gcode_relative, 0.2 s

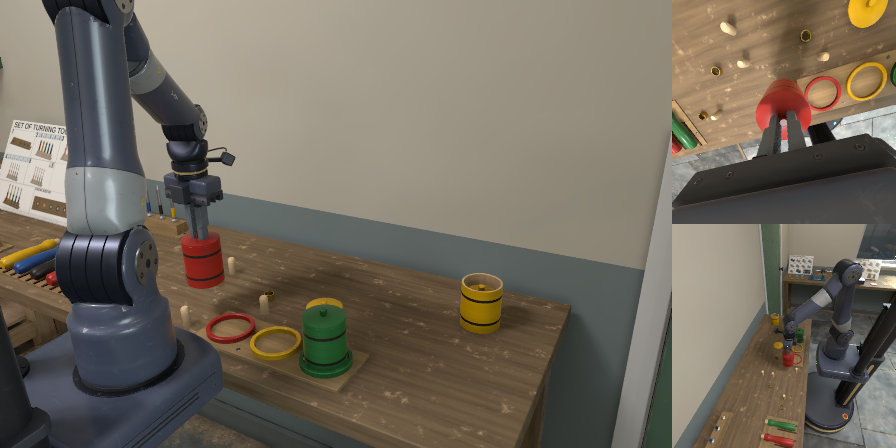R 364 132 988, 0 1 -100, 0 -100 -1, 12. Base. Camera -388 -658 1432, 79 49 -38, 51 -86 -4

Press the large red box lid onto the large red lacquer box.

G91 G1 X-18.7 Y-39.4 Z1.0 A0.0 B0.0 C0.0 S0.0
